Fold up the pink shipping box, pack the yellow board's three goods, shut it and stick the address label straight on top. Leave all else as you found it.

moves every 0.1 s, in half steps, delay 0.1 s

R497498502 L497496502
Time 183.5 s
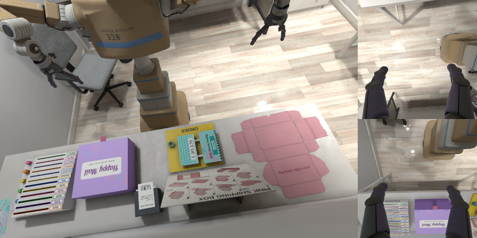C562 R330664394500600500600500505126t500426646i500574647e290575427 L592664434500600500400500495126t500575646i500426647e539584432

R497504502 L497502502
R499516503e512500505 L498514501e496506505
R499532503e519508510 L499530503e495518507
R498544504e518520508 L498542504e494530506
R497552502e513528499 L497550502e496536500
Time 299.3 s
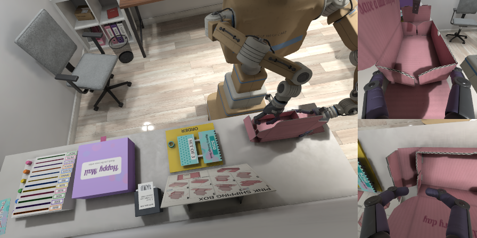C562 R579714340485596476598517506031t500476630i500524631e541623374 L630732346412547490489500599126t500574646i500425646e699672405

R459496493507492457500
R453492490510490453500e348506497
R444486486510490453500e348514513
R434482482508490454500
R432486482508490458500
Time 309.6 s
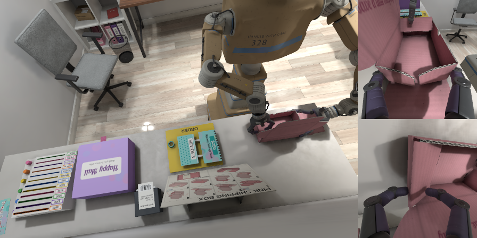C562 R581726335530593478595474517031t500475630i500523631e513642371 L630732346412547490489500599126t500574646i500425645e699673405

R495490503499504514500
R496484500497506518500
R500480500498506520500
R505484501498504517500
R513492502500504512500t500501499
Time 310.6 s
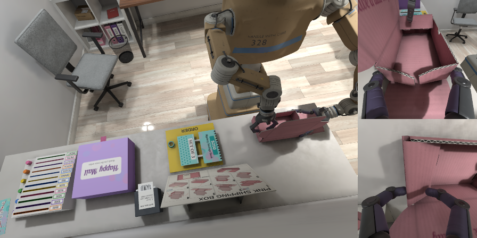C562 R582723335513596475599490513035t500472631i500523631e527637370 L630732346412547490488500599126t500574646i500425645e699673405

hold
R505500504501500497500t500510498
R496506505501496490500t500511497
R486512503502494480500
R470508501503492473500t500510497
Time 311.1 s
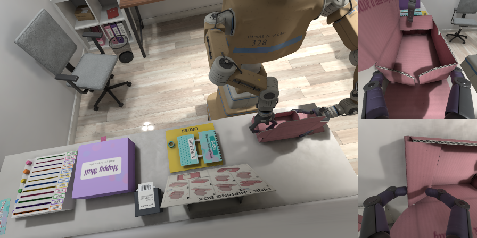C562 R581724335520595476598484515031t500476630i500523631e520639370 L630732346412547490488500599126t500574646i500425645e699673405

R461498500504494475500
R470490501501500495500
R488486500498504517500t500495501
R502486499496508530500t500493502
R504486500496510533500e586470492
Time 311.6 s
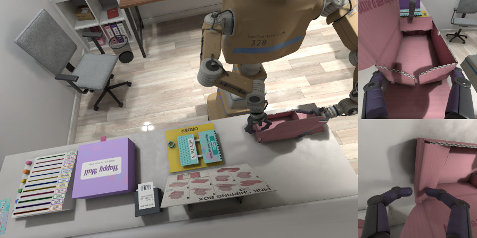C562 R576723334519595476598484514028t500479629i500523631e516638371 L630732346412547490489500599126t500574646i500425645e699673405

R504490502496508530500t500497501e588476500
R508496502497506527500
R510502501496506525500
R513504502497506523500e583498512
R514504504497506523500e586494517
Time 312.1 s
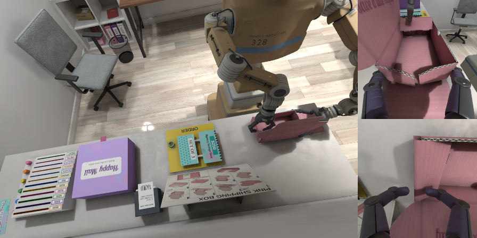C562 R578723334494596474599509508031t500476630i500523631e537635371 L630732346412547490489500599126t500574646i500425645e699672405

R514506504496506521500e588496525
R514506504498506520500e585504527
R515504503497504515500
R518502503
R519502505t500504499
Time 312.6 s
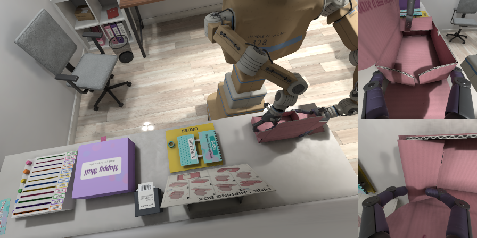C562 R582724334478593472597524504037t500470632i500523631e556635377 L630732346412547490489501599126t500574646i500425645e699673405

hold
Rt500509497
Rt500511497
Rt500512496
Rt500513496
Rt500514496
R508504507501500497500t500515495
Ri500484505
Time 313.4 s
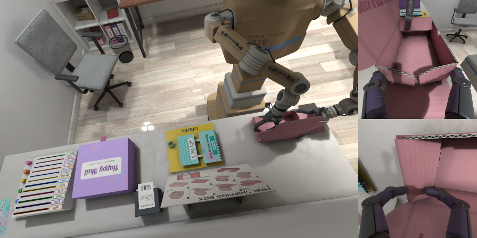C562 R582724334477593472597525503036t500471632i500523631e557635378 L630732346412547489488500599126t500574646i500425645e699673405

L493502504
Ri500484505
Ri500483503
Ri500483502
Ri500482501
